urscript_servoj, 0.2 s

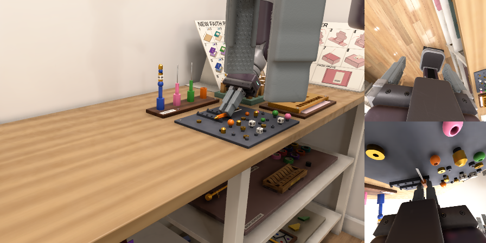R joints 68 73 21 88 76 45 -2, 309 -405 27, 56 43 -71, -61 79 1, 11. L joints 1 27 24 92 0 38 -1, 470 197 254, 0 0 -100, 0 -100 0, 94. Torso joints 841. Base. Camera 576 457 303, -15 -93 -33, -99 15 3
servoj([1.1948, 1.2715, 0.3662, 1.5327, 1.3177, 0.7796, -0.0327]) # right
rq_move(226) # right
servoj([0.0241, 0.4664, 0.4192, 1.5999, 0.0005, 0.6569, -0.0245]) # left
rq_move(0) # left
set_torso([0.841])
set_base([0.000, 0.000, 0.0000])

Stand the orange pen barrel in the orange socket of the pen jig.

servoj([1.1971, 1.2231, 0.3721, 1.5728, 1.3138, 0.7798, -0.0302]) # right
rq_move(234) # right
servoj([0.0247, 0.4661, 0.4194, 1.6004, 0.0009, 0.6564, -0.0255]) # left
set_base([0.000, 0.000, 0.0003])
